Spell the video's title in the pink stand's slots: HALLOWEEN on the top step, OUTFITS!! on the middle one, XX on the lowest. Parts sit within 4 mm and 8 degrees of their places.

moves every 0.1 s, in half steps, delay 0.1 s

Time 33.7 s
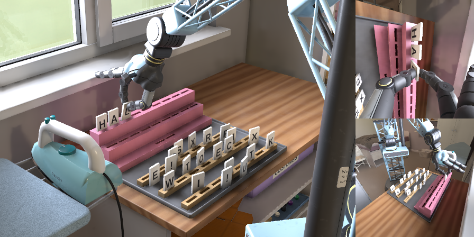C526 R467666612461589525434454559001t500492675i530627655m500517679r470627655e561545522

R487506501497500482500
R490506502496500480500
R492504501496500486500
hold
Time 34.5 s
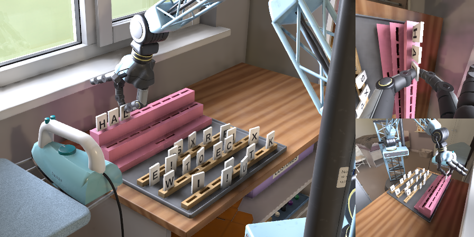C526 R465667612474594522429465561001t500492675i530627655m500517679r470627655e551548521

hold
hold
Rt500490500m500503500
Rt500492498m500505500
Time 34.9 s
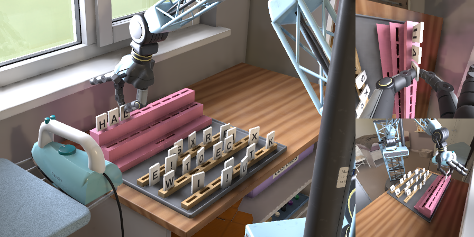C526 R465667612474594523429465561002t500492675i530627655m500517679r470627655e551548520

Rt500493498m500506500
Rt500492500m500503500
Rt500495502m500500499
Rt500496502
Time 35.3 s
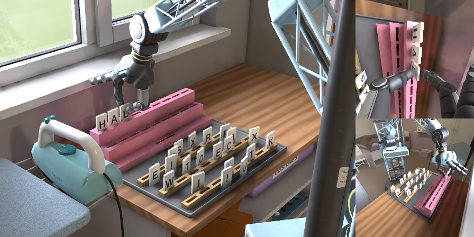C526 R465667612474594523429465561016t500483673i530627655m500522679r470627655e551548520

Rt500498502
hold
hold
R500488500
R502474499
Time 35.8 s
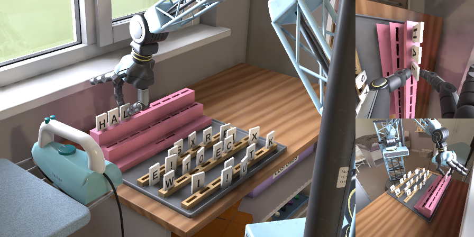C526 R465667612474594523429465561018t500480676i530627655m500521678r470627655e551548520

R510454494
R522446484
R535448470
R548462458
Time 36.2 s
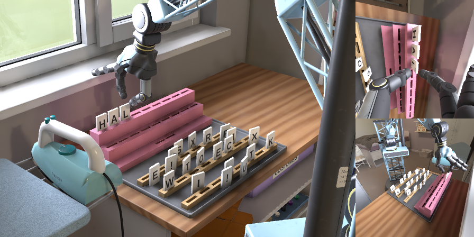C526 R468658610474594523429465561018t500480676i530627655m500521678r470627655e554544517

R548474458
R540482466
R527488476
R517492484
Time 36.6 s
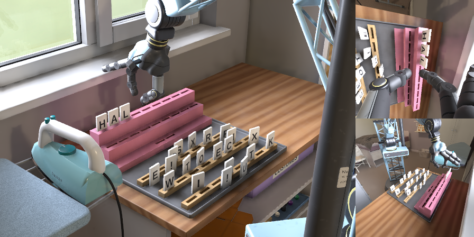C526 R477653603473594523429465561018t500480676i530627655m500521678r470627655e561535510

R510496492
hold
hold
hold
R511504495
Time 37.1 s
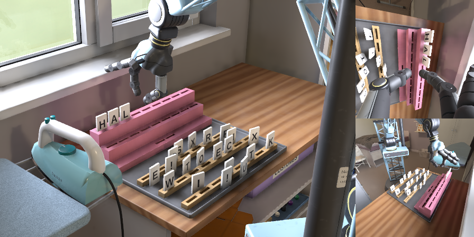C526 R478652601474594523429465561018t500480676i530627655m500521678r470627655e563534508

R525508487
R549516477
R567524468
R583532459497500499500
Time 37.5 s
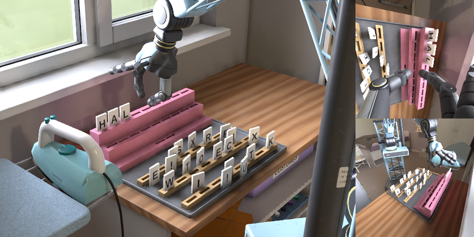C526 R483654599474594523429465561018t500480676i530627655m500521678r470627655e565532506

R589534454
R593536453497500497500
R593536453496500495500
R592536455494500496500
